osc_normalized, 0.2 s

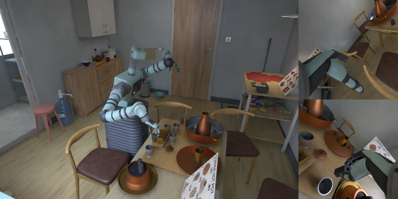R 500 -513 942, 0 1 -100, 100 -6 0, 22, tips 13 22 104, 18 57 105, 3 57 105. L 350 445 1103, 0 0 -100, -100 9 0, 81, tips 13 10 103, 18 -89 104, 3 -90 105. Base. Camera 876 -1447 1658, -36 83 -42, 92 39 -1

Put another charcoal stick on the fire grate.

[-0.065, -0.301, 0.036, 0.002, 0.001, -0.153, 0.82, 0.000, 0.000, 0.000, 0.000, 0.000, 0.000, 0.000, 0.000, 0.000, 0.000, 0.000, 0.000, 0.000, 0.000, 0.000, -1.00, 0.000, 0.000, 0.000, 0.000, 0.000, 0.000, 0.000, 0.000, 0.000, 0.000, 0.000, 0.000]
